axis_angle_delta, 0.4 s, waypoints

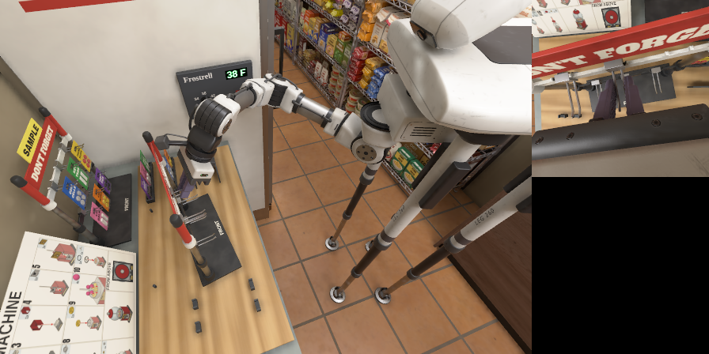R 775 223 1163, 45 28 -85, 53 -85 0, 14. Base. Camera 529 583 1683, 5 -62 -78, -100 -6 -1

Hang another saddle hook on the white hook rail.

position: 0.0 0.0 -0.9; rotation: 0.05 -0.14 -0.99 0.5; gripper: 0.0
base: 0.0 0.0 0.0
